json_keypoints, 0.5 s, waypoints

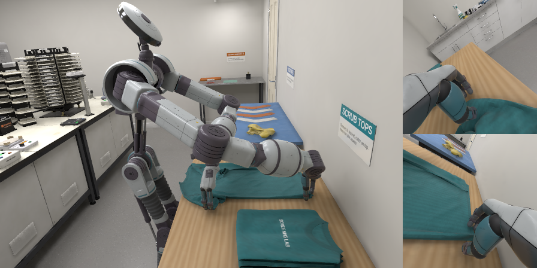R 808 -201 28, 1 2 -100, 37 93 2, 47, tips 21 24 153, 30 91 154, 6 91 154. L 341 -297 34, 0 -1 -100, 0 100 -1, 38, tips 21 -29 153, 30 -87 155, 5 -87 154. Base. Camera 482 -1335 763, -13 93 -35, 99 12 -7
{"right": {"points": [806.7, -202.5, 147.7, 795.2, -231.5, 27.1, 819.9, -169.7, 28.3], "thumb": [21.3, 24.4, 153.4], "index": [29.9, 91.4, 154.3], "middle": [5.9, 91.2, 154.3]}, "left": {"points": [341.1, -295.5, 153.7, 340.8, -267.8, 33.4, 340.9, -325.5, 34.0], "thumb": [21.5, -29.2, 153.0], "index": [29.7, -87.2, 154.8], "middle": [5.4, -87.3, 154.2]}, "base": [0.0, 0.0, 0.000]}

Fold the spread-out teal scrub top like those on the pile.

{"right": {"points": [806.9, -202.5, 136.5, 795.6, -231.5, 15.9, 820.4, -169.8, 17.1], "thumb": [21.4, 24.5, 153.0], "middle": [5.9, 91.2, 154.2]}, "left": {"points": [340.6, -295.4, 142.3, 340.5, -267.7, 21.9, 340.5, -325.7, 22.6], "thumb": [21.7, -29.1, 153.1], "middle": [5.4, -87.4, 154.1]}, "base": [-0.2, 0.0, 0.000]}
